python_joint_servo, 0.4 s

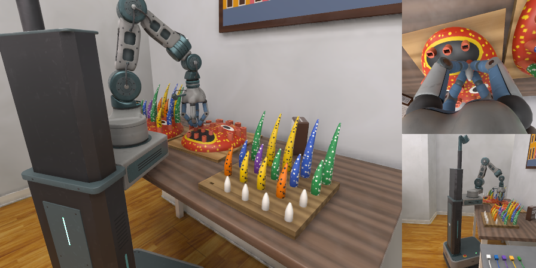R joints -34 80 5 133 -2 39 -58, 404 -108 908, 5 -2 -100, 97 23 4, 14, tips 0 -16 157, 17 0 157, 0 17 158, -16 0 157. Torso joints 587. Base. Camera -567 -506 1203, 88 34 -32, 35 -94 -3
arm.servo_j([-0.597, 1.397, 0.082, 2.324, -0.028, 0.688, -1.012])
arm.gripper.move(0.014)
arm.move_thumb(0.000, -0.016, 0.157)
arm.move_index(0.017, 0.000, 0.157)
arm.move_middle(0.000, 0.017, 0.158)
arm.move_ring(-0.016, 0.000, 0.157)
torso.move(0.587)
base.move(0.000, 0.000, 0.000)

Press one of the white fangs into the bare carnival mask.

arm.servo_j([-0.580, 1.365, 0.024, 2.255, 0.000, 0.859, -1.014])
arm.gripper.move(0.030)
arm.move_thumb(0.000, -0.024, 0.157)
arm.move_index(0.024, 0.000, 0.157)
arm.move_middle(0.000, 0.025, 0.157)
arm.move_ring(-0.024, 0.000, 0.157)
